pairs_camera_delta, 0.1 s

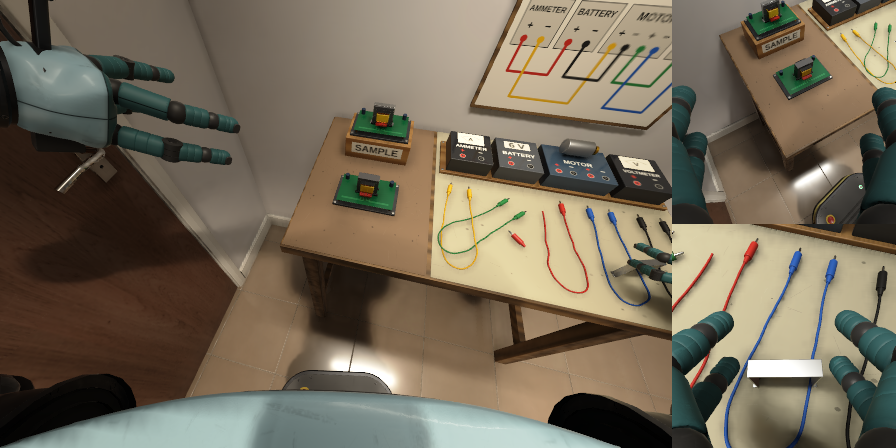R 664 63 532, -6 -33 94, 100 -6 4, 66, tips 19 -41 131, 19 41 131, -19 42 131, -19 -42 131. L -169 -126 297, 54 -19 82, 73 59 -35, 112, tips 19 66 131, 19 -66 131, -19 -66 131, -19 66 131. Base. Camera 556, 0 -56 -83

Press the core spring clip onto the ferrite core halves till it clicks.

R: position x=+0 y=+6 z=+10 grip=-21 thumb thumb_x=+0 thumb_y=+12 thumb_z=+0 index index_x=+0 index_y=-12 index_z=+0 middle middle_x=+0 middle_y=-11 middle_z=+0 ring ring_x=+0 ring_y=+12 ring_z=+0 | L: rotation rx=+0.1 ry=+0.0 rz=+0.0 | base forward=+0 left=+0 turn_left=+0.0
